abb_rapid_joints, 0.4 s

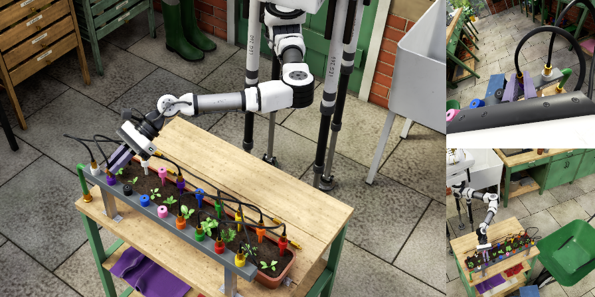R joints -32 99 90 91 127 43 -55, 952 -214 1074, 80 -38 -48, -43 -90 0, 13. Torso joints 638. Base. Camera 1743 504 2199, -63 -30 -72, -43 90 -1
MoveAbsJ [-32.3,99.4,90.2,91.4,126.8,42.7,-55.0], vmax, fine, tool0;
g_MoveTo 12.6;
Set_torso [638.5];
Set_base [0.0,0.0,0.0];

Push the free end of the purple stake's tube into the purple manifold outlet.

MoveAbsJ [-32.0,98.1,90.9,90.9,127.6,42.2,-54.9], vmax, fine, tool0;
g_MoveTo 0.4;
